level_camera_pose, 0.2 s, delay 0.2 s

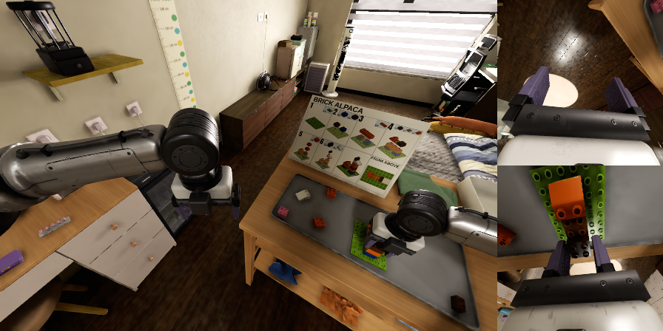R 367 501 197, 0 100 0, 87 0 -50, 39. L -79 319 200, 0 100 0, 100 0 0, 94. Base. Camera 571, 0 69 72, 100 0 0
R592625299500600500587500450039 L480580300500600500600500500094 B500500500

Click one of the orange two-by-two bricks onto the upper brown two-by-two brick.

R590619300500600500588500452046
